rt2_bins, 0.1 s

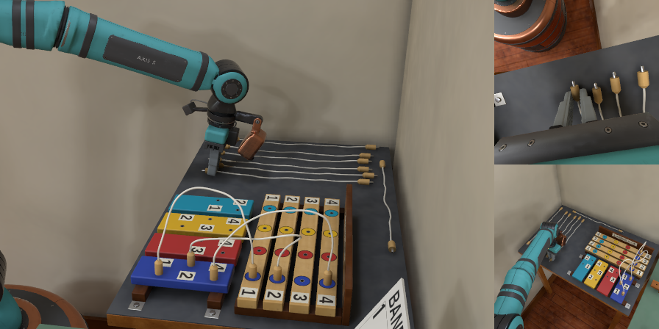R 627 -128 15, -13 11 -98, 64 77 0, 14. Base. Camera 45 -1278 642, 46 78 -43, 86 -51 0

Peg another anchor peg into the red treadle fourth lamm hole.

0 128 128 128 128 128 128 255 128 128 128
